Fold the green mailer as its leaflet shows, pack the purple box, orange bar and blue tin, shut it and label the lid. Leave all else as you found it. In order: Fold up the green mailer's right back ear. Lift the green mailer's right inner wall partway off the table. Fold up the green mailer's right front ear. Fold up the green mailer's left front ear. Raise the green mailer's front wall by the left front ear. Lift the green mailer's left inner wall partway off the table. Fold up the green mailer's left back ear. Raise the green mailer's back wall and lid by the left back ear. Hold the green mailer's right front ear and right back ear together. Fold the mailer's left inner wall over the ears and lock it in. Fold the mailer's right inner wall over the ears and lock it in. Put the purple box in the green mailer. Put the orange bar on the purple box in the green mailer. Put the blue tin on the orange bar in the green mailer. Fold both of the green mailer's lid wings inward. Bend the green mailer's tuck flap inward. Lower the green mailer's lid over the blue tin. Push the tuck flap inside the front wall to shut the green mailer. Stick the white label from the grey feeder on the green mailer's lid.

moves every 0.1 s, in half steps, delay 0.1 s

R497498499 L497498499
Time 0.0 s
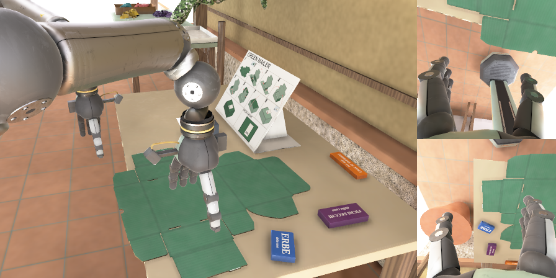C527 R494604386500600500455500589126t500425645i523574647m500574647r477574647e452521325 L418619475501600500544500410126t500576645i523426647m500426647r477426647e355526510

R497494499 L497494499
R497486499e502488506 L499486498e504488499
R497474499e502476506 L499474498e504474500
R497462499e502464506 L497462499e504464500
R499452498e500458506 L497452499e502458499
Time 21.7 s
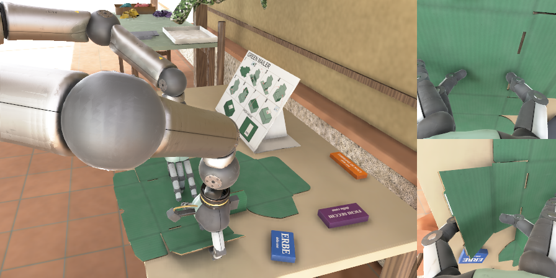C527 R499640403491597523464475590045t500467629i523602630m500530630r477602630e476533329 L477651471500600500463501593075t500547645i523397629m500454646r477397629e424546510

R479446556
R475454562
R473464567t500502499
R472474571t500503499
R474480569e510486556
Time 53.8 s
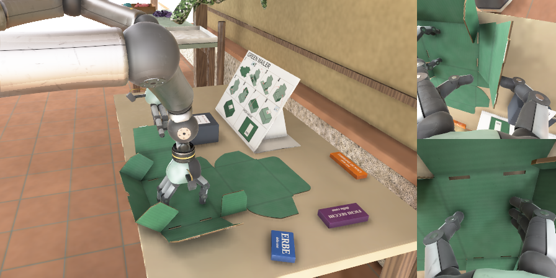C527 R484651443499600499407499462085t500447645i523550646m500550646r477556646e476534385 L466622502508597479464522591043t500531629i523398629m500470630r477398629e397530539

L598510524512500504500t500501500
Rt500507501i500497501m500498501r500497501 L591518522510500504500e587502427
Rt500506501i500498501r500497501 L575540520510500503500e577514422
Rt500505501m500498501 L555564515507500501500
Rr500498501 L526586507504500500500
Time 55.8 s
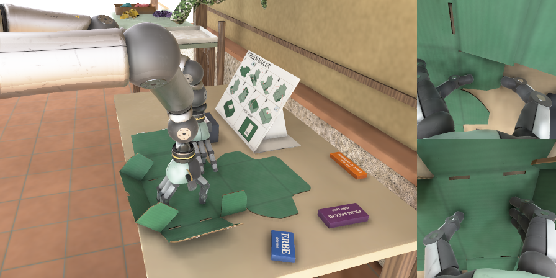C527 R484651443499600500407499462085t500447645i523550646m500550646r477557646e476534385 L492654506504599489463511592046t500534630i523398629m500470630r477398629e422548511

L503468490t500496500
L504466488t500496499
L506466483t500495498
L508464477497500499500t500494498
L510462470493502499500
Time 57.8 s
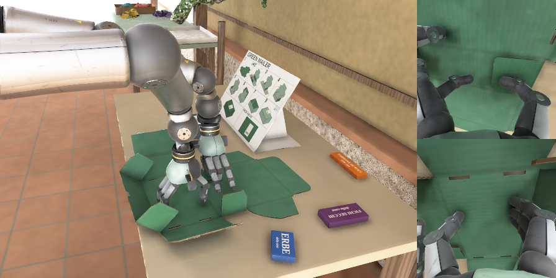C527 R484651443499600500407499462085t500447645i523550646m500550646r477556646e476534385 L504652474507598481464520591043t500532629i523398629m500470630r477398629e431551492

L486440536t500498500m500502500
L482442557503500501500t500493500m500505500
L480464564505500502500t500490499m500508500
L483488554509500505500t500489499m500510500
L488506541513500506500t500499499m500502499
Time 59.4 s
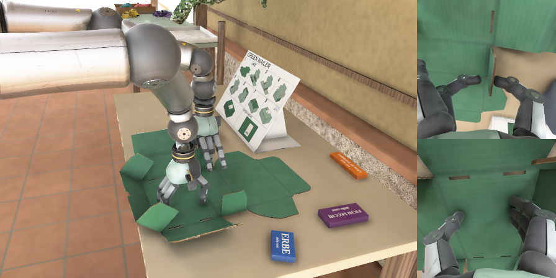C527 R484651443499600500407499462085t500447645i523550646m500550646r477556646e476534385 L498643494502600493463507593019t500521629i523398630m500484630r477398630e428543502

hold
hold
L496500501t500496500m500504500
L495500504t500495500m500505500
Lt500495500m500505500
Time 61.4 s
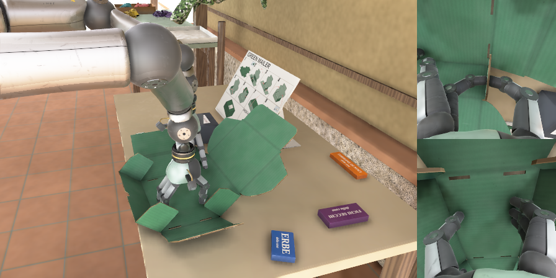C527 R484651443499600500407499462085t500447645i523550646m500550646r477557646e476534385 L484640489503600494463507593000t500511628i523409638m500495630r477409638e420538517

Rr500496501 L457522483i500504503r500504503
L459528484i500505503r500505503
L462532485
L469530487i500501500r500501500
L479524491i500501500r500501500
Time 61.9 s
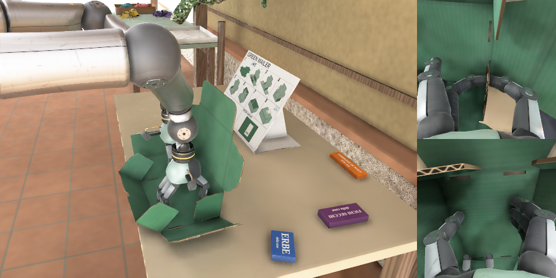C527 R484651443499600500407499462085t500447645i523550646m500550646r477557646e476534385 L474646485503600494463507593000t500511628i523415642m500495630r477415642e415541522

L490516496i500502501r500502501
L493510499i500504502r500504502
hold
hold
R493500494 L495514498t500485490i500502501m500522483r500502501
R493472494t500511500i500493501m500493501r500495501 L495518498t500484489i500502501m500524481r500502501
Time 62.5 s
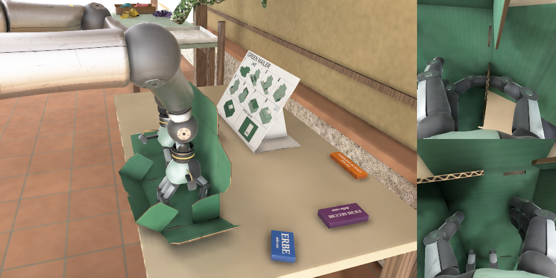C527 R483650443499600500408499462081t500449645i523548647m500548647r477555647e476533384 L473647484503600494463507593000t500510628i523419644m500495629r477419644e415543523

R494446496501506497500t500520499i500489500m500489500r500491501 Li500502501m500525480r500502501
R493432494502510499500t500529495i500484499m500484499r500485500 L493516499t500484489i500502501r500502501
R486438493500518500500t500492499i500500499m500500499r500502499
R483446490500526500500t500487500i500502500m500502500r500503499
R480450488500528500500t500487501i500501500m500501500r500502499
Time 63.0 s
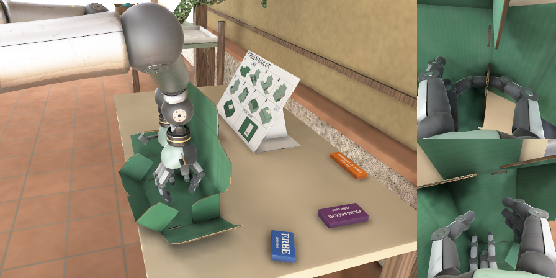C527 R481635441500600501403500475062t500460645i523540646m500540646r477548647e477524378 L473647484503600494463507593000t500510627i523421645m500495629r477421645e414543523

R480452487498528501500t500499500i500495500m500495500r500496499e501470480
R478456483498528501500t500505500
R477464479499528498500i500495500m500495500r500495500
R477474479499528496500t500505500i500495500m500495500r500494500
R477484481495526493500t500505500i500495500m500495500
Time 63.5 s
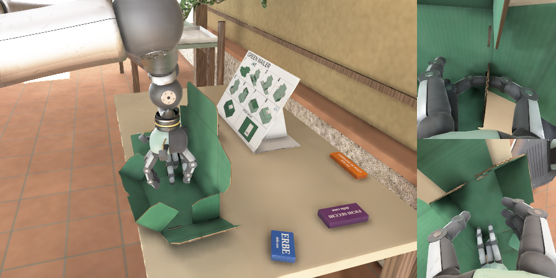C527 R475624436502600500400502501056t500460645i523534647m500534646r477543646e478518372 L473647484503600494463507593000t500510627i523421645m500495629r477421645e414543523

R477490481494526490500t500505500i500495500m500495500r500495500
R477494479494526490500t500505500i500495500m500495500r500495500
R476494477494526490500t500505500i500495500m500495500r500495500
R482496481497520493500t500505500i500495500m500495500r500495500
R490500491499508496500t500505500i500495500m500495500r500495500
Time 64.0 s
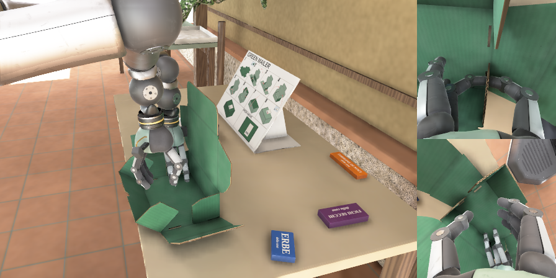C527 R470622431510599494403511523043t500466645i523527647m500527646r477536646e477517373 L473647484503600494463507593000t500510627i523421645m500495629r477421645e414543523

Rt500505500i500495500m500495500r500495500
Rt500505500i500495500m500495500r500495500
Rt500505500i500495500m500495500r500495500 L500500500500500500500
Rt500505500i500495500m500496500r500495500
Rt500505500i500495500m500496500r500495500
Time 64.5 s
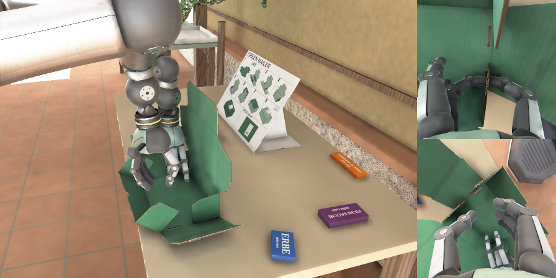C527 R469623431510599493404512524030t500473645i523520647m500520646r477529646e477517374 L473647484502600494464507593000t500510628i523421645m500495629r477421645e414543523

Rt500505500i500495500m500496500r500496500 L497502499
R497498499t500505500i500495500m500496500r500496500
Rt500505500i500495500m500495500r500496500
R489498489499510496500t500505500i500495500m500495500r500496500e495484509 L497508499
R480496476496524491500t500505500i500495500m500495500r500496500e489476522 L495518498
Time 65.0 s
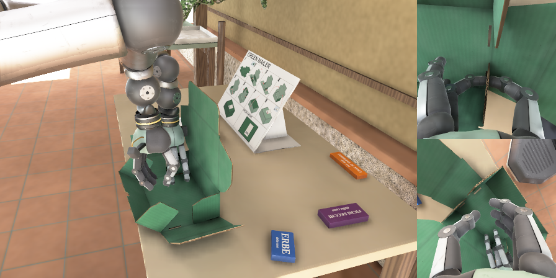C527 R468623430511599492405513527016t500480645i523513647m500514646r477523646e477515374 L473647484503600494463507593000t500510628i523421645m500495629r477421645e414543523

R474496472495530487500t500505500i500495500m500495500r500496500e487474527 L493520499
R475498475495528487500t500505500i500495500m500495500r500496500e485476532
R478498477496526489500t500505500i500495500m500495500r500496500e486482529
R478496477494526491500t500505500i500496500m500495500r500496500e485482527
R475496475494528490500t500505500i500497500m500496500r500496500e481476533
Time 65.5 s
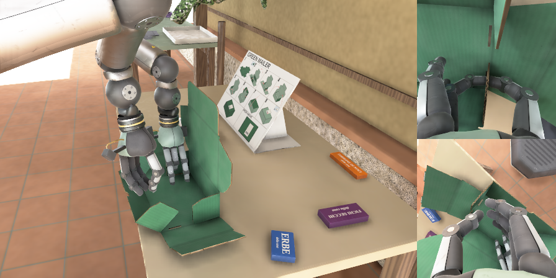C527 R462622423519597484417524550002t500487645i523506647m500507647r477517646e473509382 L473647484503600494463507593000t500510627i523421645m500494629r477421645e414543523

R475496475494526490500t500505500r500496500e483482533
R476496477496526489500t500505500r500496500e490492523
R477496475496526489500t500505500r500496500e488492524
R477498475494526490500r500496501e480484532
R478500478494528491500r500496500e480488532
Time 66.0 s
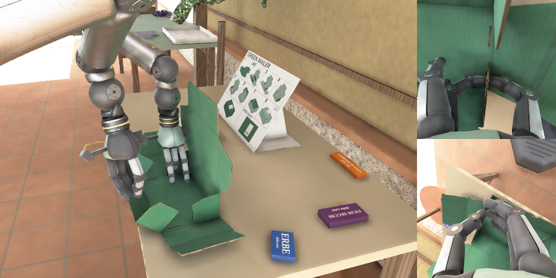C527 R456621417523594475433534566000t500491646i523504647m500506647r477512646e469506388 L473647484503600494463507593000t500510627i523421645m500495629r477421645e414543523

R482506481494526491500r500495500
R488512481493526492500r500494500e490508528
R491518484493526492500r500497500e484504535
R497522488491526495500t500505498i500498499m500496498r500500499e485510534
R500528489491526495500i500499499
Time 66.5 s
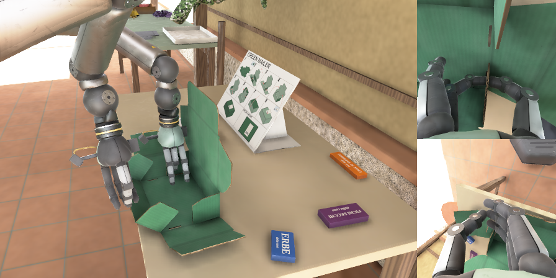C527 R453624412522590463454543578000t500492646i523504647m500507648r477506647e465505397 L473647484503600494463507593000t500510627i523421645m500495629r477421645e414543523

R501530491491526495500
R501520493494518496500i500499500
R500508496497508499500t500505498r500499500
R499500498r500499500
hold
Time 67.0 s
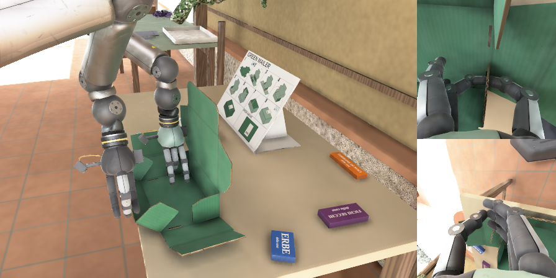C527 R453629410518587455469549581000t500494645i523502646m500507647r477507646e464511401 L473647484503600494463507593000t500510627i523421645m500495629r477421645e414543523

Rt500503498
hold
hold
R502500499
hold
Rm500496499
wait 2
R525502509
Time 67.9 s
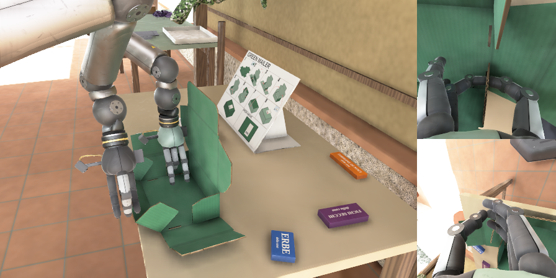C527 R453629410518587455468549581000t500493645i523502646m500507648r477506646e465511401 L473647484503600494463507593000t500510627i523421645m500494629r477421645e414543523

R553502520
R565502523
R565502522
R563504522r500504502e496500506
R563504524e495504509
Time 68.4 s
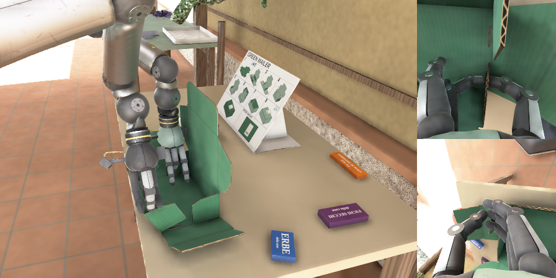C527 R467630415518587455468549582000t500493645i523502646m500507648r477502644e465512401 L473647484503600494463507593000t500510627i523421645m500495629r477421645e414543523

R563504522r500504502e499510507
R559506519t500503498m500497499e499514509
R550506519t500503498
R541508516m500498499
R533512513e502524506
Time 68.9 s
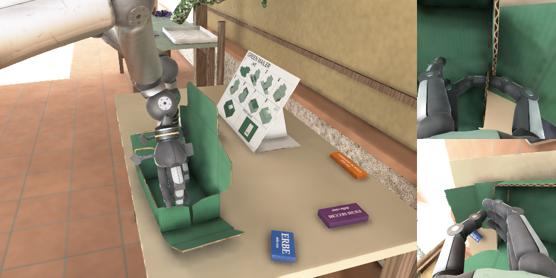C527 R483631421517587455468549582000t500492645i523502646m500506647r477506646e464514403 L473647484503600494463507593000t500510627i523421645m500495629r477421645e414543523

R528514510t500503498e508532499
R523514510m500498499e505530502
R520514507e500524506
R516514507
R513514506
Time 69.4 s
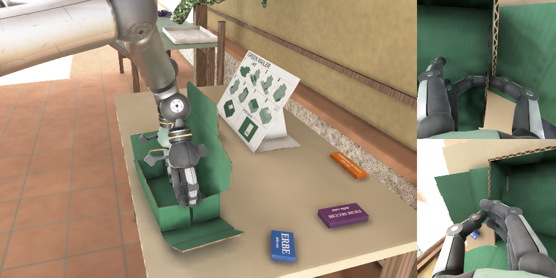C527 R490634424517587455468549581000t500493644i523497644m500507647r477503644e465520405 L473647484503600494463507593000t500510627i523421645m500495629r477421645e414543523

R510512503
R506510500502498499500
R504510499
R501510497500500500500
hold
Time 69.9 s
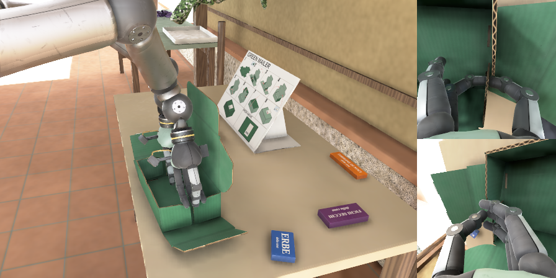C527 R491634425518588455468548582000t500493644i523497643m500507647r477499642e465521405 L473647484503600494463507593000t500510627i523421645m500495629r477421645e414543523

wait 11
Rt500503499
hold
hold
hold
hold
hold
hold
hold
hold
hold
R499514496 L496510500t500491495m500516491
R499516496 L496500500t500499500m500502500
R499516496 L495486498498500501500t500501500m500501500
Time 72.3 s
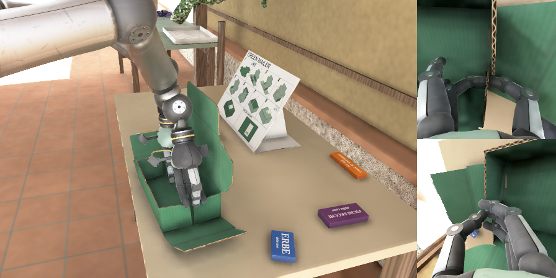C527 R491634425519587455468548581000t500493644i523496643m500507647r477498642e465521405 L472647484503600494463507593000t500511628i523421645m500495629r477421645e414543523

L496464495496498500500m500499500
L493434494492498497500t500501499
Rt500503499 L490414497491496495500t500499499m500502498
R495514498m500499500 L480408514490496496500t500503499m500499498e457452543
Rt500502499 L470416532490500497500t500506500i500494497m500494499r500494497
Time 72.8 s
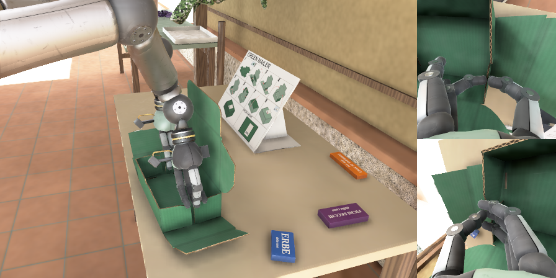C527 R492635425519587455468548582000t500492645i523495642m500506647r477497641e465521405 L470632484506599488461513591000t500511627i523421645m500493629r477421645e410537529

L463422543490500497500t500511502i500487492m500488501r500487492
L462432541490500497500t500512502i500483489m500486502r500483489
L477458524t500513501i500485489m500486501r500485489
Rm500500499 L494484507t500513501i500489492m500487501r500489492
Lt500513505i500493495m500487502r500493495
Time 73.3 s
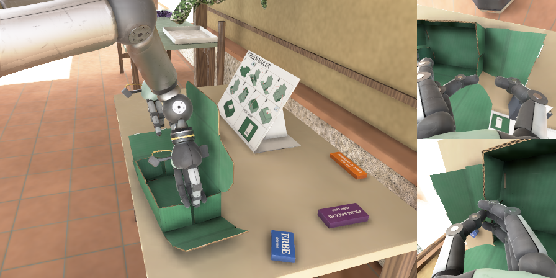C527 R492635425519587455468549581000t500492645i523495642m500506647r477497641e465521405 L462615493509598481462521590033t500527628i523402633m500476630r477402633e394528540

Lt500513509i500496497m500488506r500496497
Lt500510509i500498498m500490508r500498498
Lt500505505
Lt500501501i500499499m500496504r500499499
Rt500502499 Lt500509505i500503502m500491506r500503502
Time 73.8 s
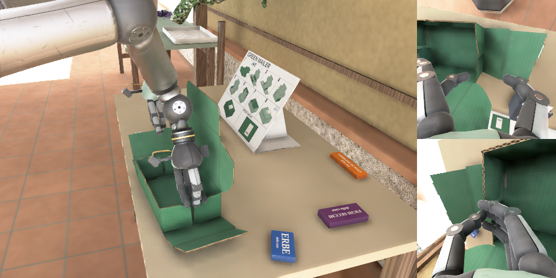C527 R492635425519587455468549581000t500492644i523495642m500507646r477497641e465521405 L462616493508598481462521590060t500539637i523401633m500462639r477401633e394528540

Rm500500501 Lt500519509i500513509m500483508r500513509
Lt500531507i500521512m500470507r500521512
Lt500526503i500517509m500473503r500517509
Lt500516500i500509503r500509503
Rt500501499 Lt500508499
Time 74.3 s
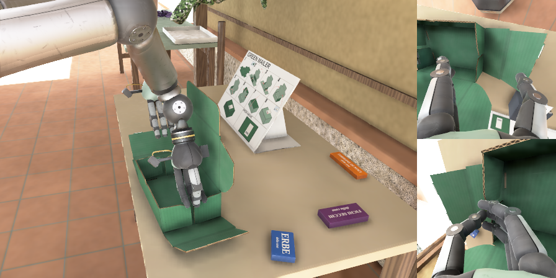C527 R492635425519587455468548582000t500492644i523495642m500506646r477497641e465521405 L462616493508598481462521590126t500571646i523426648m500427647r477426648e394529540

Lt500505499
Li500499499r500499499
L495500504499500498500t500494500i500503500m500503500r500503500
Rt500502499 L485500517499498496500t500489500i500507500m500507500r500507500
L478498526498498494500t500489500i500510500m500509500r500510500
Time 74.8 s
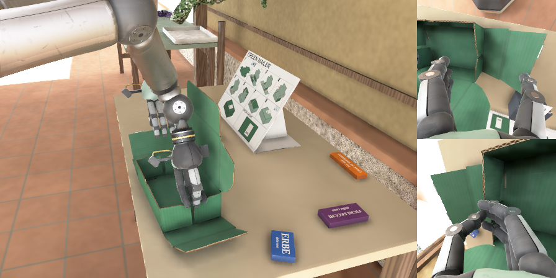C527 R492635425519588455468548582000t500491644i523495642m500506646r477497641e465521405 L462616494509598481462521590126t500572646i523428647m500428647r477428647e393529541

L477498529497498493500t500491499i500510499m500510499r500510499
L477500529499498492500t500493499i500510499m500510499r500510499
L477500529499498492500t500494500i500510500m500511500r500510500
L477498529497498493500t500495500i500511500m500511500r500511500
L477498529497498493500t500495500i500511500m500511500r500511500
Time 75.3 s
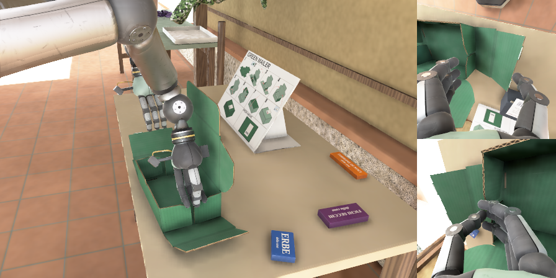C527 R492635425519587455468548582000t500492644i523495642m500506646r477497641e465521405 L455616503517596479462527588095t500558645i523446647m500446647r477446647e377531548

L477500529498498494500t500494500i500512500m500511500r500512500
L476500531498498494500t500493499i500511500m500511500r500511500
L477498529499498492500t500492499i500512500m500512500r500512500
L477498529499498492500t500491500i500505500m500510500r500505500e450500509
L477500529497498493500t500490500i500505500m500505500r500505500
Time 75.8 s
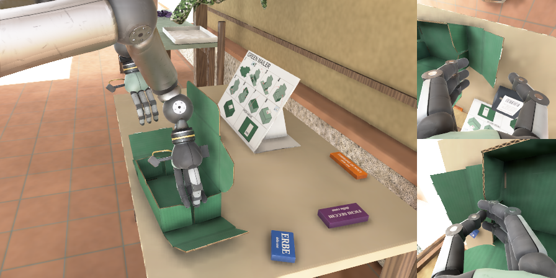C527 R492635425519587455468548582000t500492644i523495642m500506646r477497641e465521405 L449616511524594477462530587072t500550645i523461647m500461646r477461647e366532551

L479502528497498493500t500490500i500504500m500504500r500504500
L479508528497498493500t500490500i500504500m500502500r500504500
L481514527495498493500t500498500i500502500m500502500r500502500
L482520524493498492500t500489498i500507499m500507499r500507499
L485526523491498493500t500498500i500501500m500501500r500501500
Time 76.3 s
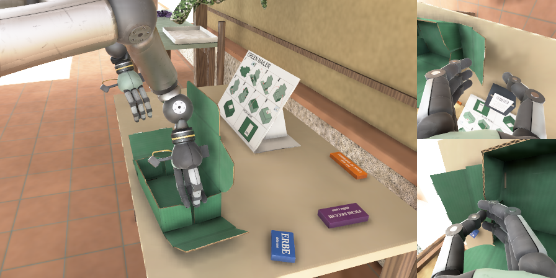C527 R492635425519587455468548582000t500492644i523495642m500506646r477497641e465521405 L443619520531591473463538585054t500539645i523466646m500467646r477466646e350535553

L489528522491498493500t500497500i500501500m500501500r500501500
L490530517491500493500i500498501m500497501r500498501
L491532514491500493500m500498500
L491534516489498494500i500499500r500499500
L493534516489498494500
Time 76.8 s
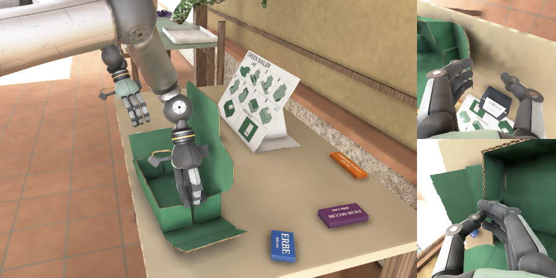C527 R492635425519587455468548582000t500492644i523495642m500506646r477497641e465521405 L440628526537586465465548580052t500536645i523466647m500467647r477466647e343538553

L493534514491500493500
L492534512491500495500
L495536509492498497500
L498538501494500496500
L501538493
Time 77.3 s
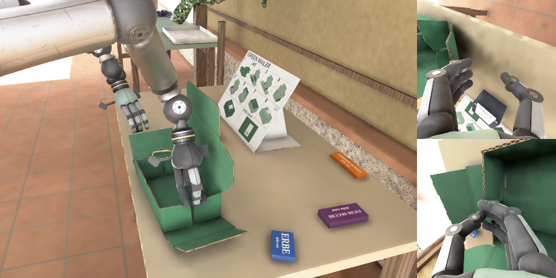C527 R492635425519587455468548582000t500492644i523495642m500506646r477497641e465521405 L439638528541581458467556576052t500536645i523466647m500466646r477466647e343542552

L504536490
L506534487
L504528490
L503512492e511500500
hold
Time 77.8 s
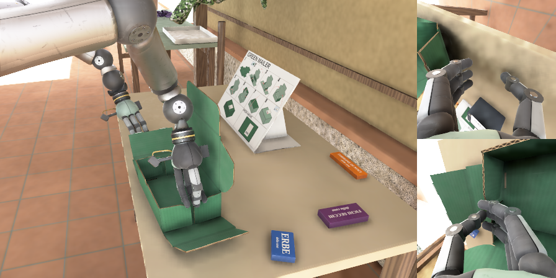C527 R492635425519587455468548582000t500492644i523495642m500506646r477497641e465521405 L439646527541581458467556576052t500536645i523466647m500466646r477466647e346544552

hold
hold
Rm500499500
hold
L501498497
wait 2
R496518495 L515484468497500499500
R496520495 L529470437495500498500
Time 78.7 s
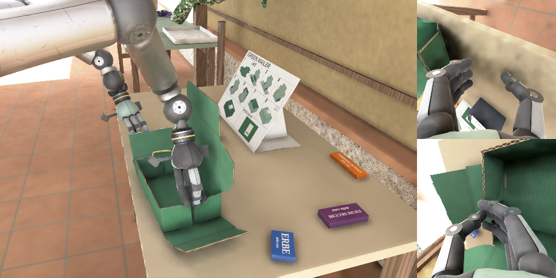C527 R492635426519587455468549582000t500491644i523494642m500506646r477496641e465522405 L441644524542580457467557575052t500536645i523466647m500466646r477466647e347544552

Rm500501500 L532462429490500496500
Rm500501500 L531458432484500493500
L532460429480500493500
L531464427479500491500
L532470425476500488500e519508499
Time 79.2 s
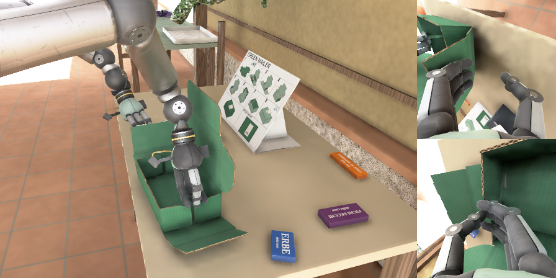C527 R492635425519587455468549582000t500491644i523493642m500505646r477495641e465522405 L449635506546572448470568567052t500536645i523466647m500466646r477466647e350545552

R496518495 L532476425473500487500
L534480424474500489500i500499500
Rt500502499m500502501 L534484424477500492500
L534498422490500496500
L531510425504500500500i500497501
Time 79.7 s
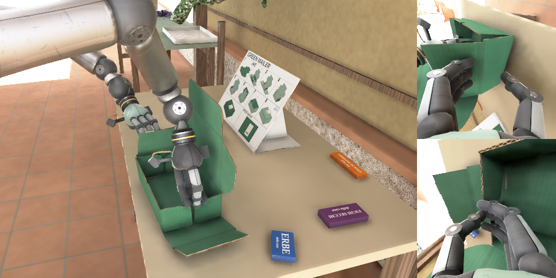C527 R492635425519587455469549581000t500491644i523493641m500505645r477495640e465522405 L458629486551555434477583551052t500536645i523469646m500466646r477466647e356549551

L525520443518500508500i500495501
Rt500502499 L516526464531498513500
Rm500503501 L508528477536498516500i500497501e558488490
L505530481536500516500e568482486
L506532483534502515500i500500501e568490482
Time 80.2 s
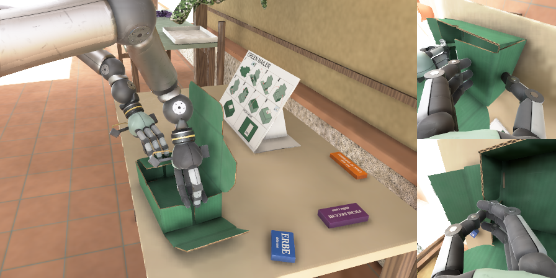C527 R492635426519587455469549582000t500491644i523493642m500505645r477495640e465522405 L462634476546572448470568567053t500537644i523463647m500466646r477466647e369550549

L505532485532502515500t500497500i500502500m500501500r500501500e568496477
Rt500501499 L505532485531500513500t500494500i500504500m500503500r500503500e566496476
L504532488531500513500e570496470
L503528490526500511500t500493500e560498472
L503524492521500509500e550500474
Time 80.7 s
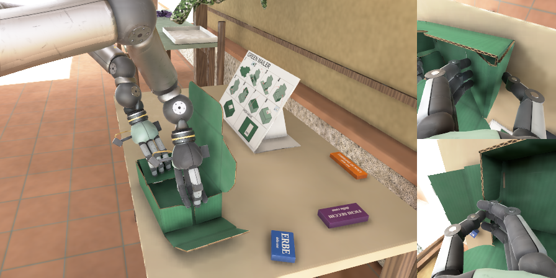C527 R492635425519587455469549582000t500490644i523493642m500504645r477495640e465522405 L463642474536589471464542583052t500538645i523464647m500467646r477468647e387547543

Rm500504502 L502522495516500509500e541500477
L499520498516500509500
L498520501516500507500
L499516503515500505500t500494499i500502499r500501499
L500512504513500506500t500492499i500504499m500505500r500503499
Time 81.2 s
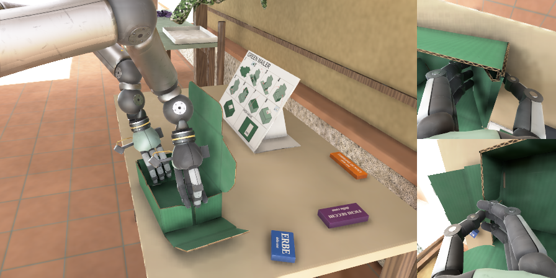C527 R492635425519587455469549582000t500490644i523493642m500504645r477495640e465522405 L463647474530594485461526588049t500534645i523466647m500468646r477469646e399547536

L498508505510502504500t500491498i500505499m500506499r500504499
L497506508508502503500t500491499i500505500m500506499r500504500
L497506508508500503500t500491499i500505500m500506499r500505500
L497504508t500491499i500506499m500507499r500505500
L497502508505500502500t500492498i500507499m500509499r500506499
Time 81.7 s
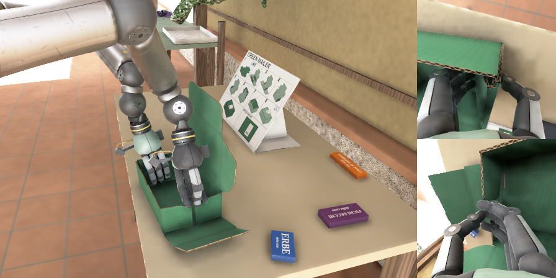C527 R492635425519587455469549582000t500490644i523493642m500504645r477495640e465522405 L462648476527596491461519590037t500527644i523471646m500472646r477473646e402546534

L496502506t500491498i500507499m500509499r500507499
L498500505t500492498i500507499m500509498r500508498
L498500505t500492498i500506499m500508498r500508498
L498500505t500492498i500505499m500508498r500507498
Rt500501499 L497500503t500492499i500505500m500508499r500507499
